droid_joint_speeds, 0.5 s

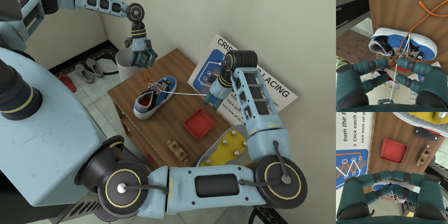R joints 97 55 -97 101 -85 87 37, 487 -241 238, 0 4 -100, -99 -14 -1, 0, tips 19 -7 108, 19 7 108, -19 8 109, -19 -9 109. L joints 89 39 -104 85 -51 69 41, 459 79 177, -31 -51 -80, 93 2 -37, 14, tips 19 15 109, 19 -15 109, -19 -15 109, -19 15 109. Torso joints 716. Base. Camera 87 -280 820, 38 21 -90, 63 -77 9

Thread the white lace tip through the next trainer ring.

[0.15, 0.11, 0.09, -0.19, 0.02, 0.26, -0.29, 1.00, 0.000, 0.000, 0.000, 0.000, 0.000, 0.000, 0.000, -0.001, 0.001, 0.000, 0.001, 0.001, 0.00, 0.00, 0.00, 0.00, 0.00, 0.00, 0.00, 0.88, 0.000, 0.000, 0.000, 0.000, 0.000, 0.000, 0.000, 0.000, 0.000, 0.000, 0.000, 0.000, 0.000, 0.000, 0.000, 0.000]
